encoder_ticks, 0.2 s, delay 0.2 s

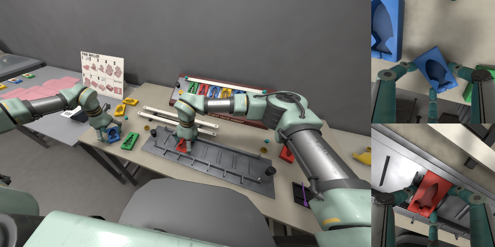R joints 88 4 -99 93 -123 98 -18, 444 65 29, 0 0 -100, -21 -98 0, 67, tips 0 -44 147, 34 20 146, -34 20 146. L joints 93 72 -107 96 -117 91 -55, 444 475 22, 0 0 -100, 61 -79 0, 70, tips 0 43 147, 37 -22 147, -37 -22 147. Torso joints 355. Base. Camera 105 16 540, 68 11 -73, 16 -99 0
3046,2091,927,3105,650,3159,1845,67,0,-44,147,34,20,146,-34,20,146,3105,2865,836,3138,711,3080,1420,70,0,43,147,37,-22,147,-37,-22,147,355,0,0,2048

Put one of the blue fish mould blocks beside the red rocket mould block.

3079,2100,942,3119,672,3181,1841,74,0,-48,147,37,22,146,-37,22,146,3105,2866,836,3139,710,3081,1421,53,0,37,145,31,-17,145,-31,-17,145,355,0,0,2048
